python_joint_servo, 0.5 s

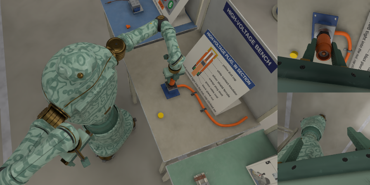R joints 150 58 -93 117 -104 146 -172, 318 -262 1233, 0 0 -100, 0 -100 0, 110. L joints 87 77 -71 125 133 -120 -130, 389 347 989, 0 0 -100, 63 77 0, 34. Torso joints 290. Base. Camera 622 -245 2075, -29 34 -90, 81 58 -4
right.servo_j([2.625, 1.020, -1.623, 2.043, -1.823, 2.557, -3.001])
right.gripper.move(0.110)
left.servo_j([1.517, 1.344, -1.231, 2.187, 2.321, -2.103, -2.272])
left.gripper.move(0.034)
torso.move(0.290)
base.move(0.000, 0.000, 0.000)

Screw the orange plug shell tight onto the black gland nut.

left.servo_j([1.525, 1.341, -1.238, 2.185, 2.326, -2.106, -2.188])
left.gripper.move(0.048)
